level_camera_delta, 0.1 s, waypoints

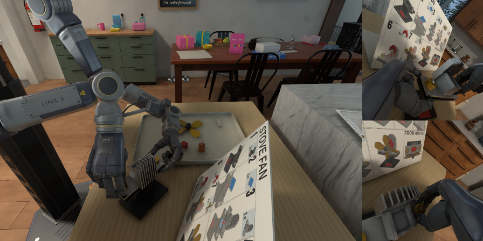R -149 386 288, 0 100 1, 5 1 -100, 14, tips 13 33 123, 24 63 125, 6 62 124, -9 40 62, -21 40 56. L -77 414 383, -60 17 -78, -79 0 61, 28, tips 16 -19 124, 16 -79 125, 7 -45 63, -10 -43 56, -22 -42 51. Base. Camera 497, 0 56 83, 100 1 0

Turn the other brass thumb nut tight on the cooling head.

R500498500499548500486t504519493i498490496m499492497r500500499l500500499 L500499500500501500485t505466489i503534490m500501501r500500500l500500500 B500500500
